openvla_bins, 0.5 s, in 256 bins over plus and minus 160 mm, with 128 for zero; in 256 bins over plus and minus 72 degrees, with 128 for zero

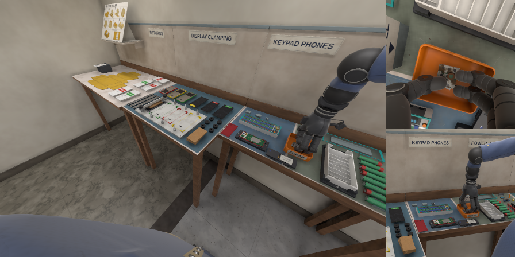R 491 81 599, 1 76 65, -40 60 -69, 13, tips 0 -18 158, 15 17 161, -15 16 160. Camera 471, -1 -76 -65

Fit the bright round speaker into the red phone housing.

124 96 132 127 120 119 31 128 126 128 128 130 127 128 131 128
